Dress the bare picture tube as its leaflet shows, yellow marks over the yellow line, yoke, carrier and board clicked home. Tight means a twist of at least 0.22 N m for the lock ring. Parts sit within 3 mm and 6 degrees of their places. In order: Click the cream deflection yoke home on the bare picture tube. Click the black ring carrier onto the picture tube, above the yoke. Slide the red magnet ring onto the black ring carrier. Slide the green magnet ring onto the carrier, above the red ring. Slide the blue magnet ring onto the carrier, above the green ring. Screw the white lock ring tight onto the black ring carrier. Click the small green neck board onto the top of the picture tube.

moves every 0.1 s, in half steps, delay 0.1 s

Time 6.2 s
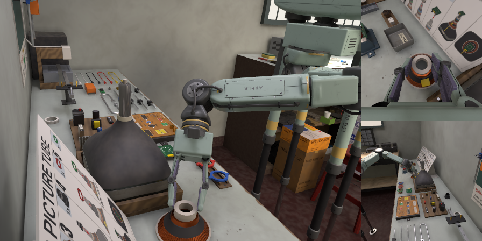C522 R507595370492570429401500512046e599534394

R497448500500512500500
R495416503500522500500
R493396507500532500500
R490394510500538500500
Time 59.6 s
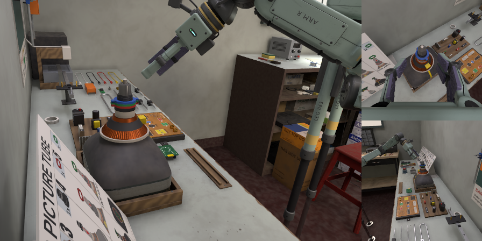C522 R485533407431571511517501599072e605528372

R507468500
R502484499
hold
R500500500
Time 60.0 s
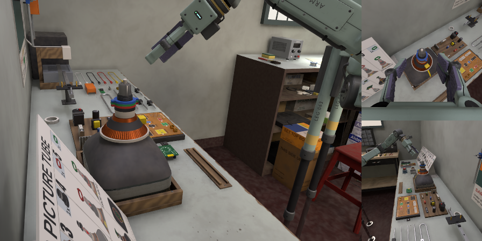C522 R486527407431572511517501599072e605524374

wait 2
B500498500
B500495500
B500491500
B499488500
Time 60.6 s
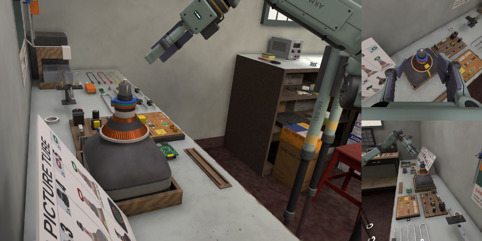C522 R486527407431571511517501599072e604524375

B499485500
B499482499
B499478499
B499475499
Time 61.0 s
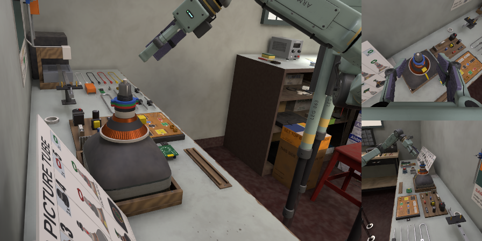C522 R481527412431571512517501598072e599524380

B498472500
B498470500
B498467500
B498464499
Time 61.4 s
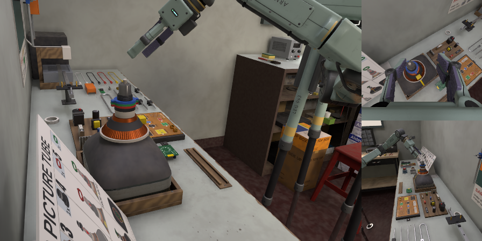C522 R473527421431571512517501598072e591524389

B498462499
B498461499
B498459499
B498456499
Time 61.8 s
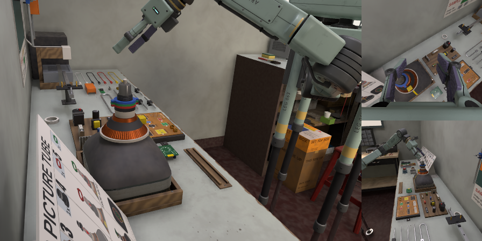C522 R463527432431571512518501598072e582524398

B498455499
B498454500
B497454500
B497453499
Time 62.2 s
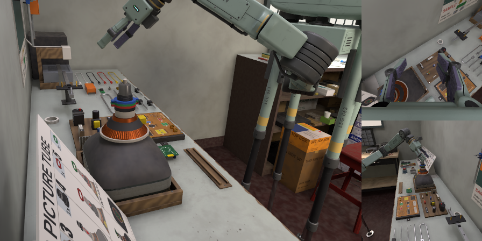C522 R449527447431571512518501598072e566524416

B497453499
B498453499
B498453499
B498453499
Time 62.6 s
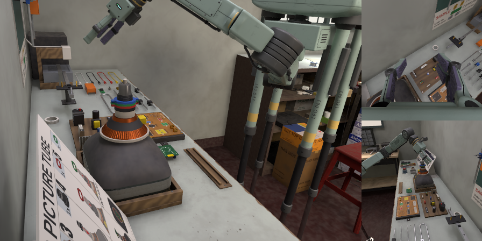C522 R436527462431571512518501598072e552524430

B497454499
B497455499
B497456499
B498458499
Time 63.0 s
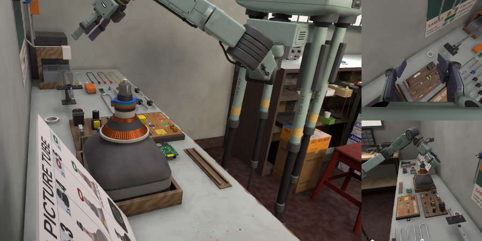C522 R422527477431572512518501598072e539524445

B498459500
B498462500
B498463499
B498465499
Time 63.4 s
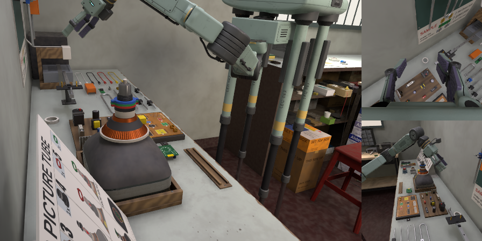C522 R411527490431571512518501598072e528524457

B499468499
B499471500
B499474500
B498478500
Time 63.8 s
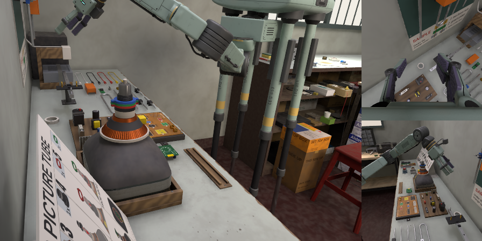C522 R402527500431572512519501598072e520524466

B499481499
B499484499
B499486500
B499490500
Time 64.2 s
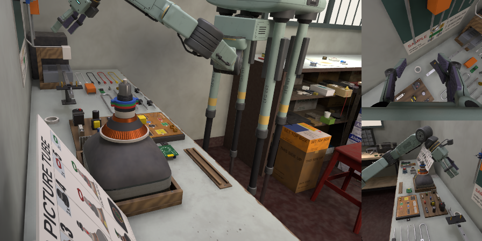C522 R397527506431572513519501598072e515524471

B500494500
hold
hold
hold
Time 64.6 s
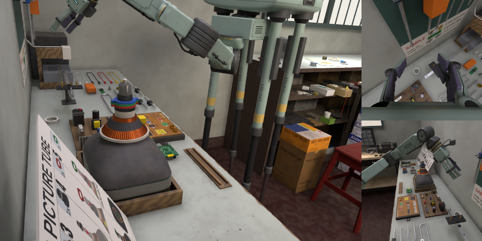C522 R395527507431572512519501598072e514524472

hold
hold
R489520495513482491497
R478544489528464481497
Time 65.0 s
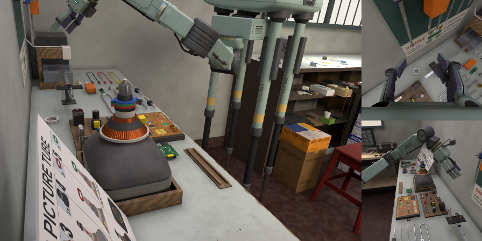C522 R395528507432572512515497599072e513524473

R471574486540448470500
R474594487544438465500
R476606487540432463500
R478610489534430462500
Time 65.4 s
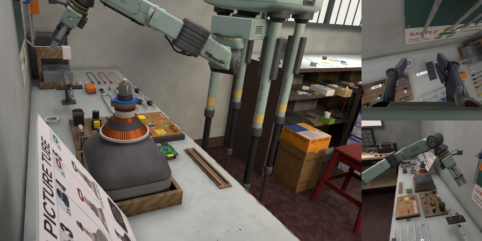C522 R389546504447584509470471591069e504525477

R480610489529432461500
R483614490526432460500
R484610491520432462500
R485612493516426464500
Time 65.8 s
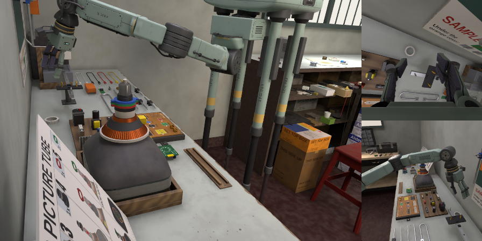C522 R385570502469595505424472558069e492530484

R485610493510424466500
R487610492509422467500
R488602494505428469500
R492586496500438476500
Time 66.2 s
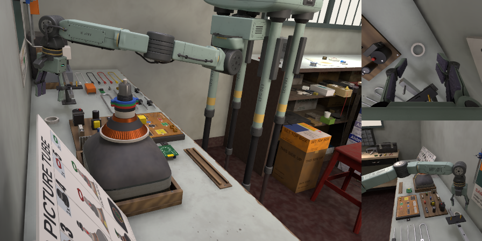C522 R383589501488599502402488515069e481536493

R495562496500454483500
R496540498499470488500
R498518497499484496500
hold
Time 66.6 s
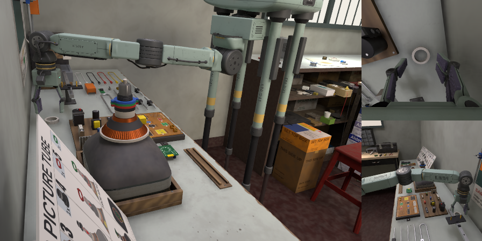C522 R382602500500600501401501484069e472543504

hold
hold
hold
R502516496
R504530492500502500500
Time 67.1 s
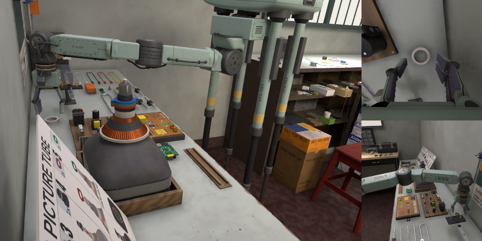C522 R382602500500600500401500484069e472543504

R505536494
R503528498
R502516499
R500506500
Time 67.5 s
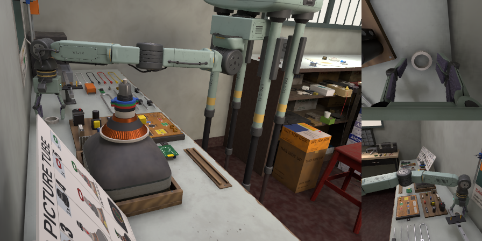C522 R383608499500600500401500484069e473546502

hold
hold
R498502501500500500474
hold
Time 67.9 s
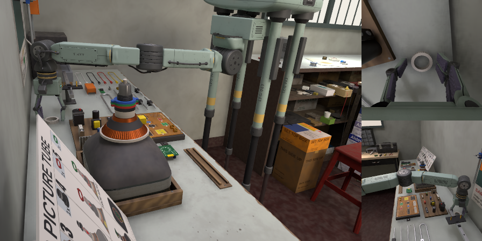C522 R383609499500600500401500484068e473546502

R500502500
hold
hold
hold
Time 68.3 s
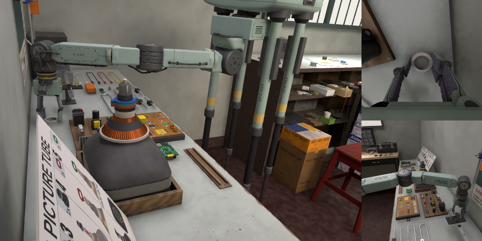C522 R383609499500600500401500484048e473546502

hold
R500500500500500500494
hold
hold
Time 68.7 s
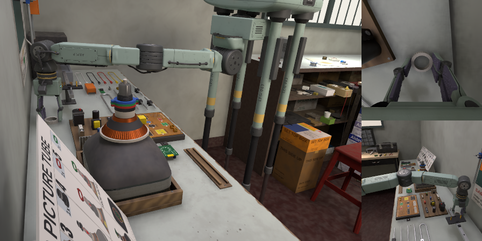C522 R383609499500600500401500484048e473546502

R502476499500496500500
R504450495500492500500
R509420489498484501500
R517408483500476500500
R525396473500472500500
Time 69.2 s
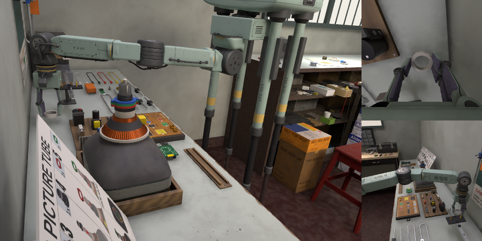C522 R383600498500600500402500479048e474542501

R534398464502470499500
R542404459502470499500
R548408450499468498500
R554414445499468498500
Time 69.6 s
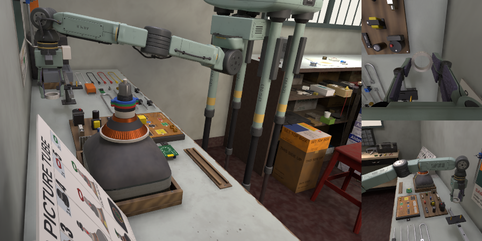C522 R391577490500600500410500456048e482528495

R556420441502470499500
R560428439502470499500
R562432435500468500500
R563436434500468500500
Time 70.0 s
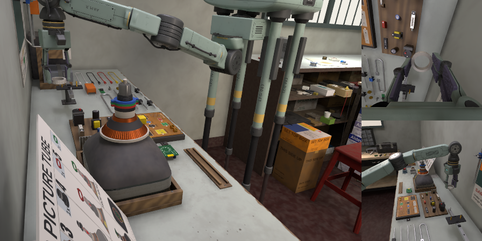C522 R403560478500600500422500437048e492520488

R567438429500470500500
R569444427500470497500
R572446425499468498500
R571454426500468500500
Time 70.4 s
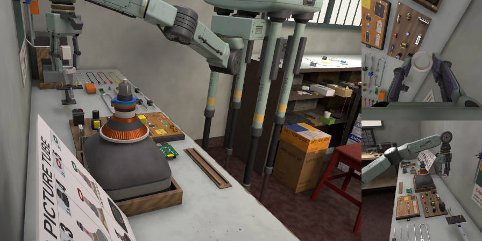C522 R417548463500600500438500421048e502514484

R572458425500470500500
R573464422502470499500
R576466420499470498500
R578472419499468498500
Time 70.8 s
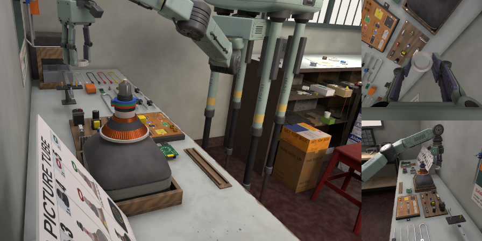C522 R432539447500600500457500410048e511510480

R576476420500470500500
R576482417500470500500
R578486416499468498500
R578492419499470498500
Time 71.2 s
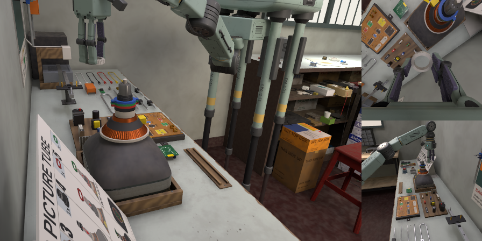C522 R448535430500600500478500402048e516509478

R574496421500472500500
R572502425500472500500
R559506437499478498500
R541512457499484498500
